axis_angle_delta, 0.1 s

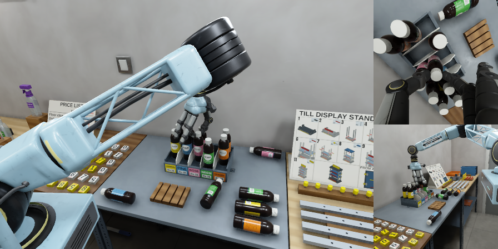R 701 -337 183, -5 6 -100, -63 77 8, 24, tips 0 -24 175, 30 105 172, 0 23 178, -30 95 176. Base. Camera -228 -406 717, 88 11 -47, 9 -99 -6

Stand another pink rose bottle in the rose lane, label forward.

position: 0.0 0.1 1.0; gripper: 2.3; index: 0.0 0.1 0.0; middle: 0.0 -0.2 -0.1; ring: 0.0 0.0 0.0
